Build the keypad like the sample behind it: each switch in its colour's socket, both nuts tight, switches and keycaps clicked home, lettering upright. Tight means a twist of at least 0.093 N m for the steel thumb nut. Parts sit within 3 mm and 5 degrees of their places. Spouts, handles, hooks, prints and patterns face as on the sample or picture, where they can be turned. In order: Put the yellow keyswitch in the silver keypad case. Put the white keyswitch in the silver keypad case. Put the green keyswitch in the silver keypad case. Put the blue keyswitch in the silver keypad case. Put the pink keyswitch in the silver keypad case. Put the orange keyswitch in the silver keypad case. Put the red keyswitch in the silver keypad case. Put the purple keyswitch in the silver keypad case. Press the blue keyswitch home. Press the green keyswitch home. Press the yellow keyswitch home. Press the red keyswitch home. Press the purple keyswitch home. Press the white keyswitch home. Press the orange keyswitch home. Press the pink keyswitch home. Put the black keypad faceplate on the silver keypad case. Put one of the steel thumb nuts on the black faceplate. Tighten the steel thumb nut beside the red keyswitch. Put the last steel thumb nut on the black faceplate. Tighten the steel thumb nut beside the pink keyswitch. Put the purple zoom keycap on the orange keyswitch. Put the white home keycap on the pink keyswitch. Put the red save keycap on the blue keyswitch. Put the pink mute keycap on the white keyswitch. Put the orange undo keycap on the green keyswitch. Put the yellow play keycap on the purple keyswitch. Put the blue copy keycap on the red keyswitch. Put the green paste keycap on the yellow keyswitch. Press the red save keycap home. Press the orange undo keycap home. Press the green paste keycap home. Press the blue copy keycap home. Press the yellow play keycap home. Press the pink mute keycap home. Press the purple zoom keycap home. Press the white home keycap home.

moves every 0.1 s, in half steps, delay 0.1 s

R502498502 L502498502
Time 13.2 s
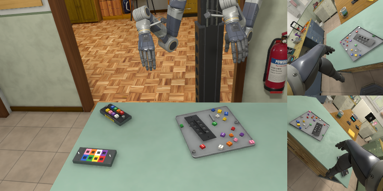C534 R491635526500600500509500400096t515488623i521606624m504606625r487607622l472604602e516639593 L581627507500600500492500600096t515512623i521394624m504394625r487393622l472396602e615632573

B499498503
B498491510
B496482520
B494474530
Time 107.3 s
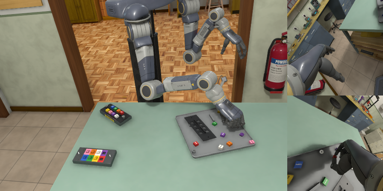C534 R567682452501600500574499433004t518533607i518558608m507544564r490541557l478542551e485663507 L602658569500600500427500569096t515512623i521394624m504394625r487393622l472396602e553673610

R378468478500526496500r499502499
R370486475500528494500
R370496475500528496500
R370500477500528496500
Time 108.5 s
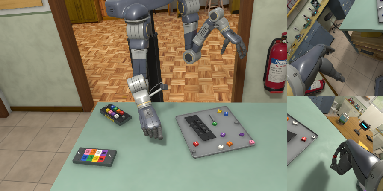C534 R480677434512599492516490402004t518533607i518558608m507545563r490543556l478542551e471671528 L602658569500600500427500569096t515512623i521394624m504394625r487393622l472396602e553673610

R372498477496530496500
R372498477496530496500
R374498479496528496500
R374500479496528498500e466488478
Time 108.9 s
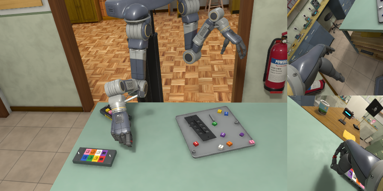C534 R456677429513598487497487401004t518533607i518558608m507545563r490543556l478542551e466669523 L602658569500600500427500569096t515512623i521394624m504394625r487393622l472396602e553673610

R386510480496526498500
R407526484496522498500
R439532490496514500500
R472524498
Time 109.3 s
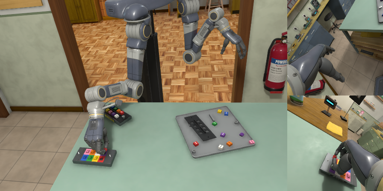C534 R432681424512598482479485403004t518533607i518558608m507545563r490543556l478542551e461667521 L602658569500600500427500569096t515512623i521394624m504394625r487393622l472396602e553673610

R494514502498502500500
hold
R502500502t500506496
hold
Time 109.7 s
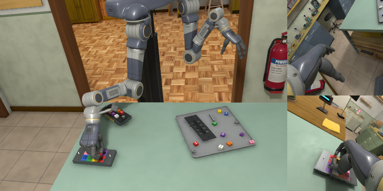C534 R430684424512597481477484404004t518533607i518558608m507545563r490543556l478542551e462668521 L602658569500600500427500569096t515512623i521394624m504394625r487393622l472396602e553673610

hold
hold
hold
hold
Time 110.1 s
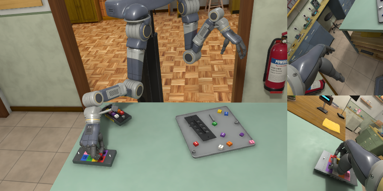C534 R430684423512597481477484404004t518533607i518559608m507545563r490543556l478542551e462668521 L602658569500600500427500569096t515512623i521394624m504394625r487393622l472396602e553673610

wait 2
R500500502
R500502500
R500508500
R500514500500502500500
R500514502
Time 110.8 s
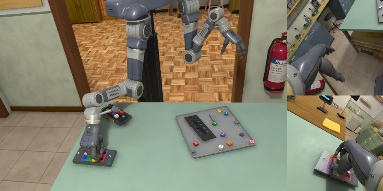C534 R430686423512598481477484404004t518533607i518559608m507545563r490543556l478542551e462668522 L602658569500600500427500569096t515512623i521394624m504394625r487393622l472396602e553673610

R500512504
R498506504
hold
R498498504502500502500
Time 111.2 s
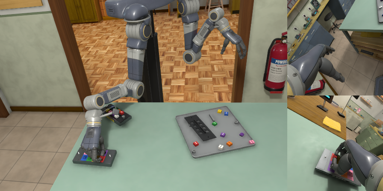C534 R430688423512598481476484404004t518533607i518559608m507545563r490543556l478542551e463668522 L602658569500600500427500569096t515512623i521394624m504394625r487393622l472396602e553673610

R498498504506500506500
R500500502517500511500
R502502500525500514500
R502502498523500514500
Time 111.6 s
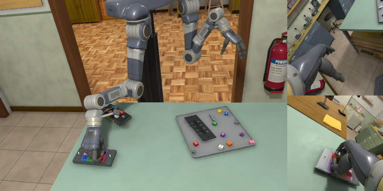C534 R430688423506599490477492403004t518533606i518559608m507545563r490543556l478542551e461667519 L602658569500600500427500568096t515512623i521394624m504394625r487393622l472396602e553673610

R502500500515500509500
R502500502506500504500
R500498502
hold
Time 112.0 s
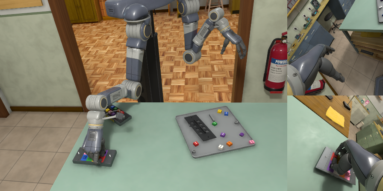C534 R430689423500600500477500403004t518533606i518559608m507545563r490543556l478542551e460666516 L602658569500600500427500569096t515512623i521394624m504394625r487393622l472396602e553673610

R500498502500500500500
Rt500504498i501494497
Rt500501499i500498499
Rt500499500i500501500
Rt500497500i500502500
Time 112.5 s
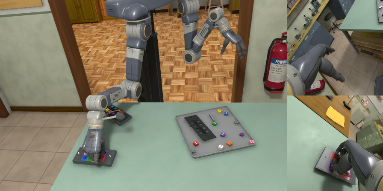C534 R430689423500600500477500403004t518533606i518559608m507545563r490543556l478542551e460665516 L602658569500600500427500569096t515512623i521394624m504394625r487393622l472396602e553673610

Rt500496501i500504500
Rt500497500i499505500m500499503r500499502l500499501
Rm500499506r501496503l501497503
Rr500499505l500499504
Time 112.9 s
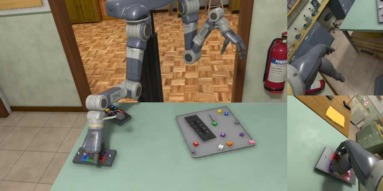C534 R430689423500600500477500403010t518529606i518564608m507544566r490542557l478541552e460665516 L602658569500600500427500569096t515512623i521394624m504394625r487393622l472396602e553673610

Rm499500506r500499504l500499503
Rm499500505r500500507l501499506
Rm500500505r500499505
Rm500500502r500500504
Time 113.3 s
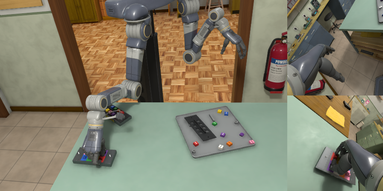C534 R430689423500600500477500403010t518529606i517565608m506543573r490540564l479539558e460665516 L602658569500600500427500569096t515512623i521394624m504394625r487393622l472396602e553673610

Rm500500502
R500496502m500500501r500500501
R500488502
R504476504500498500500
R524456506500496500500
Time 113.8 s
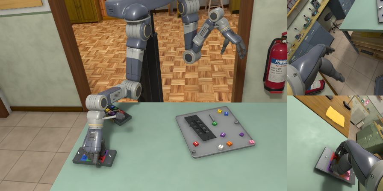C534 R430687423500600500477500403010t518529606i517565608m506543574r490540566l479539559e460665515 L602658569500600500427500569096t515512623i521394624m504394625r487393622l472396602e553673610

R549442507500492500500
R581452511500486500500
R607472515500482500500
R618488518500480500500
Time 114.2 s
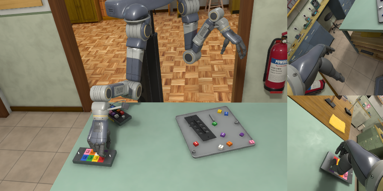C534 R444677425500600500486500401010t518529606i517565608m506543574r490540566l479539559e463666516 L602658569500600500427500569096t515512623i521394624m504394625r487393622l472396602e553673610

R619496518500478500500e521510519
R619498518500480500500e517508515
R618500518500480498500
R619500516500480498500
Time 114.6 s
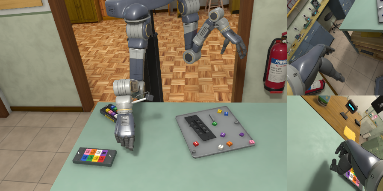C534 R471677429499600500501500400010t518529606i517565608m506543574r490540566l479539559e468668519 L602658569500600500427500569096t515512623i521394624m504394625r487393622l472396602e553673610

R619498516500480500500
R619498516500478500500
R619498518500478498500
R618498518500480498500
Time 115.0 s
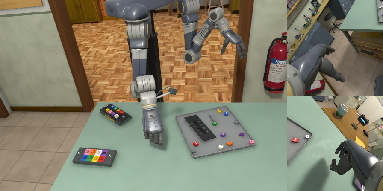C534 R498677432499600500517500402010t518529606i517565608m506543574r490540566l479539559e473669518 L602658569500600500427500569096t515512623i521394624m504394625r487393622l472396602e553673610

R617498516500480500500
R619498516500480500500
R619498516500480498500
R617498516500480498500e523482462
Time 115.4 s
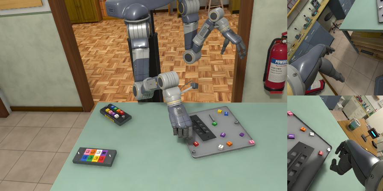C534 R525677436499600500532500405010t518529606i517565608m506543574r490540566l479539559e478666513 L602658569500600500427500569096t515512623i521394624m504394625r487393622l472396602e553673610

R618498518500478498500
R618498518500478498500
R619498516500480500500
R619502516500480500500
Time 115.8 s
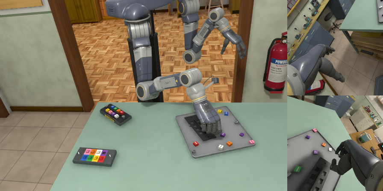C534 R555677440499600501549501413010t518529606i517565608m506543574r490540566l479539559e486661504 L602658569500600500427500569096t515512623i521394624m504394625r487393622l472396602e553673610

R615508516498480498500
R595526516498484498500
R573542511500488498500
R541540507500492498500
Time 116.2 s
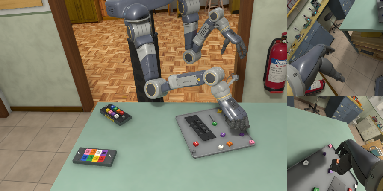C534 R575681443499600500559501419010t518529606i517565608m506543574r490540566l479539559e496656500 L602658569500600500427500569096t515512623i521394624m504394625r487393622l472396602e553673610

R512526503
R498512500
R496502500
hold
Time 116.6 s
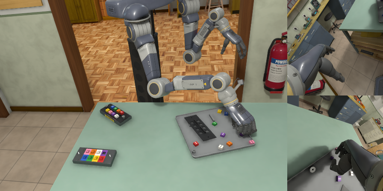C534 R578686443500600500561500421010t518529606i517565608m506543574r490540566l479539559e496657501 L602658569500600500427500569096t515512623i521394624m504394625r487393622l472396602e553673610

hold
hold
hold
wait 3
R500502502500494500500
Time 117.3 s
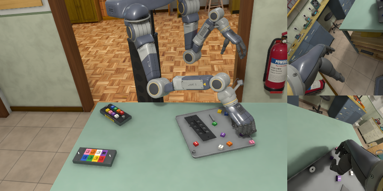C534 R578686443500600500561500421010t518529606i517565608m506543574r490540566l479539559e496657501 L602658569500600500427500569096t515512623i521394624m504394625r487393622l472396602e553673610

R500508502500488500500
R498518500500488500500
R498524500500490500500
R498520502500494500500
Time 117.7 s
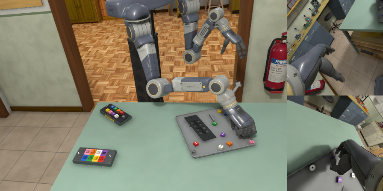C534 R578690443500600500567500426010t518529606i517565608m506543574r490540566l479539559e495658501 L602658569500600500427500569096t515512623i521394624m504394625r487393622l472396602e553673610

R498512502
hold
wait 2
Rt500505500i501494499
hold
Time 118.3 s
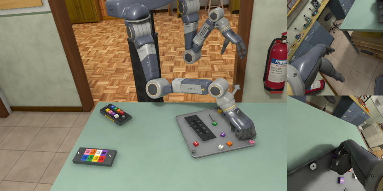C534 R578692443500600500568500427010t518529606i517565608m506543574r490540566l479539559e495658501 L602658569500600500427500569096t515512623i521394624m504394625r487393622l472396602e553673610

hold
Ri501495500
Rt500498500i500499500
Rt500500498i500497498m500500499r500500499l500501499
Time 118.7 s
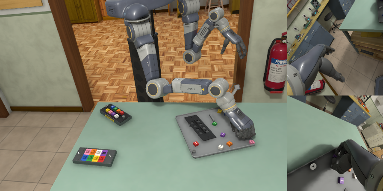C534 R578692443500600500568500427003t518533607i519559608m506543574r490540566l479539559e495658501 L602658569500600500427500569096t515512623i521394624m504394625r487393622l472396602e553673610

Rt501503497i501496497m500500497r500500497l500500498
Rt501506497i501494497l501500497
Rm500500497r500500497l501500497
Ri501493497m500500497r500500497
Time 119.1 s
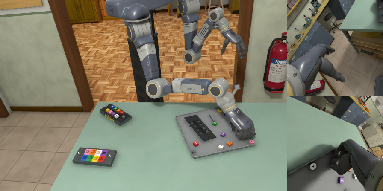C534 R578692443500600500568500427003t518533606i519559608m506543572r490540563l479539557e495658501 L602658569500600500427500569096t515512623i521394624m504394625r487393622l472396602e553673610

Rm500500497r500500497l501500498
Rt499505498m500500497r500500497l500500498
hold
R500494502m500500497r500501497l500501498
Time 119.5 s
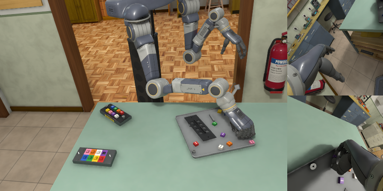C534 R578692443500600500568500427003t518533606i518559608m506544568r490540560l479539554e495658501 L602658569500600500427500569096t515512623i521394624m504394625r487393622l472396602e553673610

R500486502
R488466501m500500497r500501498l500501498e491494491
R468440498500504498500e483496489
R438434496500512496500t501506497m500501498r499501498l500501499e472508502
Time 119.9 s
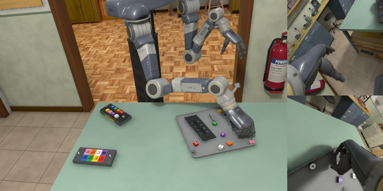C534 R576686443500600500567500426003t517533607i519558608m506544565r490541558l479540552e493657500 L602658569500600500427500569096t515512623i521394624m504394625r487393622l472396602e553672610

R408448496500518496500e457522519
R387468496498520496500e448530534
R379486494498520494500m500501499r500502499l500501500
R377496492500522494500
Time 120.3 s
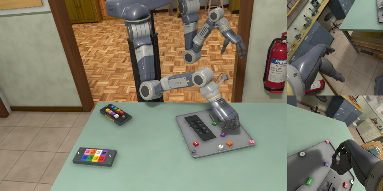C534 R556676441504600498557496418004t518533607i519558608m506545563r490542556l478541551e482664507 L602658569500600500427500569096t515512623i521394624m504394625r487393622l472396602e553673610

R377500492500522496500
R379502494498522496500
R379500494498522496500
R379500494498520496500
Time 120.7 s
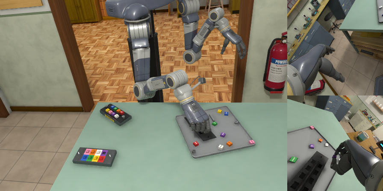C534 R529677439508600496542493409004t518533607i519558608m506545563r490543556l478542551e475669520 L602658569500600500427500569096t515512623i521394624m504394625r487393622l472396602e553673610

R379500494498520496500
R379500494498522496500
R381498494496522496500
R381498494496522496500
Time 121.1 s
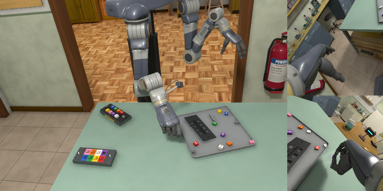C534 R502677437511599492526490404004t518533607i519558608m506545563r490543556l478542551e473672529 L602658569500600500427500569096t515512623i521394624m504394625r487393622l472396602e553673610

R381500496496522496500
R381498494496522496500
R381498494496522496500
R379500494496522498500
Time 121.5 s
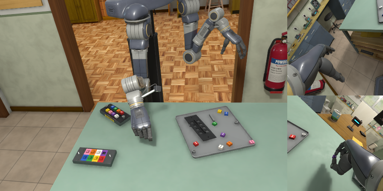C534 R476676435513598487509486401004t518533607i519558608m506545563r490543556l478542551e472672531 L602658569500600500427500569096t515512623i521394624m504394625r487393622l472396602e553673610

R379500494496522498500e479496491
R381498494496522496500
R381500496496522496500
R393510495494520498500
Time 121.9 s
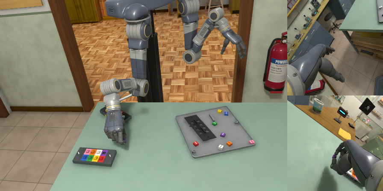C534 R449677433513597482492483402004t518533607i519558608m506545563r490543556l478542551e467671528 L602658569500600500427500569096t515512623i521394624m504394625r487393622l472396602e553673610

R414526498496516498500
R442532500498510500500
R474526500
R492514503498502500500
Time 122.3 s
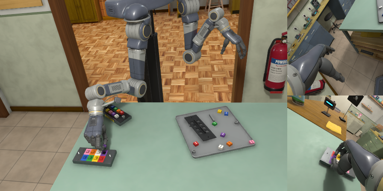C534 R432683432512597478482481404004t518533607i519558608m506545563r490543556l478542551e466670527 L602658569500600500427500569096t515512623i521394624m504394625r487393622l472396602e553673610

R500506504
hold
hold
hold
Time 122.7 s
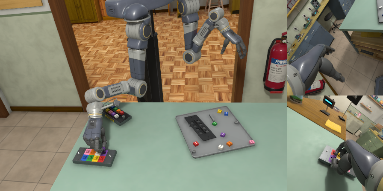C534 R432684432512597478482480404004t518533607i519558608m506545563r490543556l478542551e466670528 L602658569500600500427500569096t515512623i521394624m504394625r487393622l472396602e553673610

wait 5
R500500500500502500500
R500502500
R500508500500502502500
R498514500
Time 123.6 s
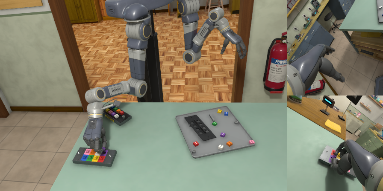C534 R432685431512597478481480404004t518533607i519558608m506545563r490543556l478542551e467671528 L602658569500600500427500569096t515512623i521394624m504394625r487393622l472396602e553673610

R500514500500502500500
R500510502
R498506504
Rt500506496i501494497
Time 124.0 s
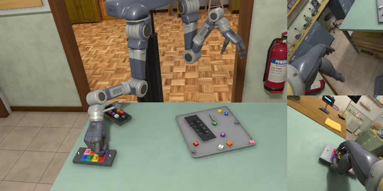C534 R432688431511597478480481404004t518533607i519558608m506545563r490543556l478542551e467671529 L602658569500600500427500569096t515512623i521394624m504394625r487393622l472396602e553673610

R498498504500500502500
R500498504500500506500
R502498504501502514500
R502498502503502520500
